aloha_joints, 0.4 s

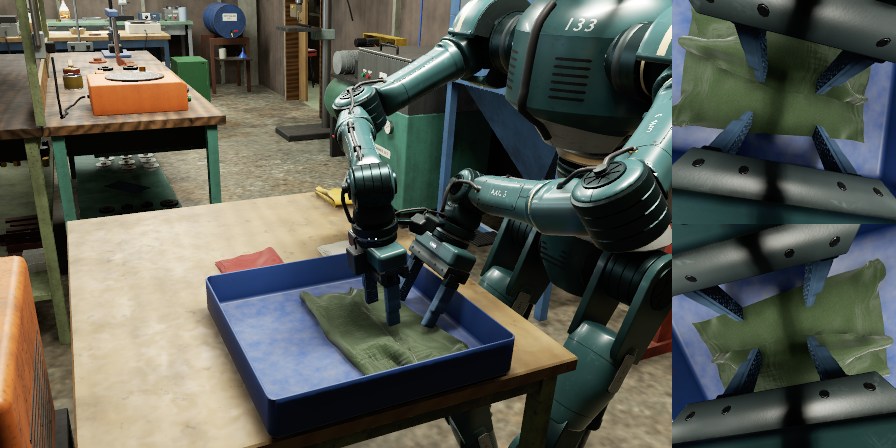R joints 66 5 -88 72 74 -86 -109, 434 34 39, -14 0 -99, 6 100 -1, 63. L joints 66 23 -108 116 32 -81 101, 370 35 25, 43 -4 -90, -8 -100 1, 84. Torso joints 439. Base. Camera 891 757 518, -43 -83 -37, -89 45 2
[1.155, 0.398, -1.883, 2.021, 0.551, -1.405, 1.764, 0.76, 1.153, 0.081, -1.528, 1.254, 1.299, -1.504, -1.906, 0.58, 0.439, 0.000, 0.000, 0.000]

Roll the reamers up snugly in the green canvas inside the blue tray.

[1.152, 0.399, -1.885, 2.016, 0.547, -1.400, 1.761, 0.76, 1.153, 0.081, -1.528, 1.253, 1.299, -1.504, -1.906, 0.58, 0.439, 0.000, 0.000, 0.000]
